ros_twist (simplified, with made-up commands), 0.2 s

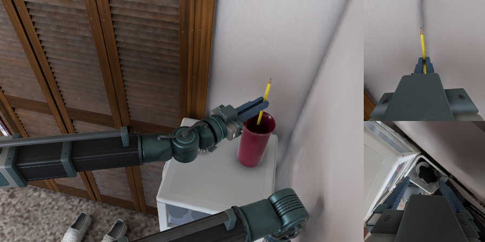R 794 -170 1098, 0 0 -100, 0 -100 0, 80. L 886 108 1335, 96 26 -1, 26 -96 0, 7. Camera 506 -371 1929, 21 62 -76, 95 -32 0

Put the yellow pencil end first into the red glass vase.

right_twist: {linear: {x: 0.000, y: 0.000, z: 0.000}, angular: {x: 0.00, y: 0.00, z: 0.00}}
right_gripper: {position: 0.080}
left_twist: {linear: {x: 0.026, y: 0.004, z: -0.128}, angular: {x: -0.17, y: 0.52, z: 0.05}}
left_gripper: {position: 0.000}
